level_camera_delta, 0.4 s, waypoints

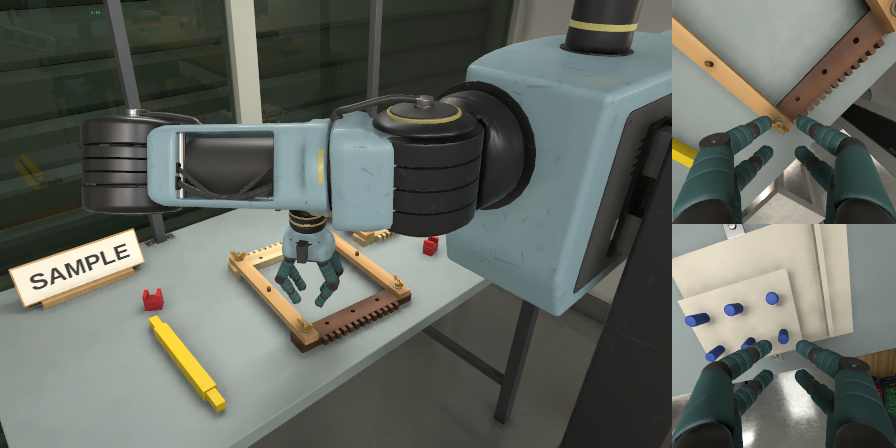R 468 568 1070, -1 100 0, 90 0 44, 24, tips 19 -20 131, 19 20 131, -19 20 132, -19 -20 131. L -41 533 681, 1 100 0, 98 -1 -20, 24, tips 19 20 131, 19 -20 131, -19 -20 131, -19 20 131. Base. Camera 641, 0 50 86, 100 -1 0

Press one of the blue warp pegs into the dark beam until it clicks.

R498500499500500500499i500500500m500500500r500501500 L499500499t500500499i500500500m500500500r500500500 B500500500
